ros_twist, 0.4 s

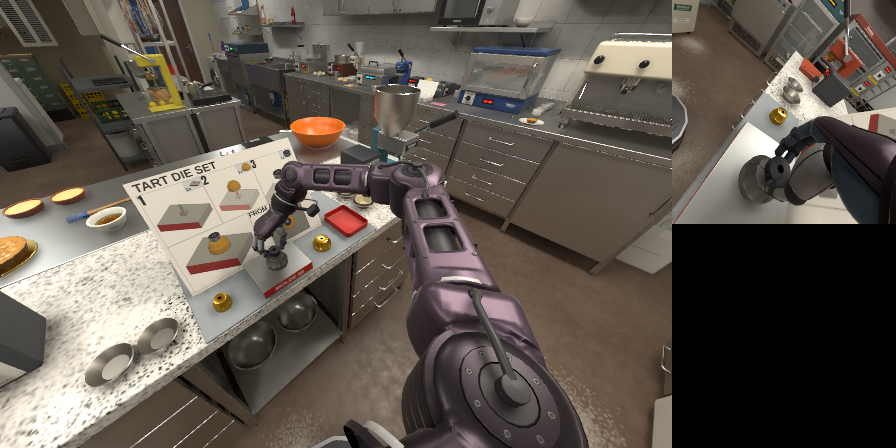R 521 -218 95, 0 0 -100, 15 99 0, 27, tips 12 19 105, 20 59 105, 5 59 105, -8 34 48, -18 35 42. Base. Head -43 41. Camera 113 -60 534, 56 -51 -65, -68 -74 0

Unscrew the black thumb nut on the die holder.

twist: {linear: {x: 0.001, y: 0.000, z: -0.002}, angular: {x: -0.01, y: 0.02, z: -0.49}}
gripper: {position: 0.032}
thumb: {thumb_x: -0.001, thumb_y: -0.010, thumb_z: 0.000}
index: {index_x: 0.000, index_y: 0.008, index_z: 0.000}
middle: {middle_x: 0.000, middle_y: 0.009, middle_z: 0.000}
ring: {ring_x: 0.000, ring_y: 0.000, ring_z: 0.000}
little: {little_x: 0.000, little_y: 0.000, little_z: 0.000}
cmd_vel: {linear: {x: 0.000, y: 0.000}, angular: {z: 0.000}}
head: {pan: 0.00, tilt: 0.00}
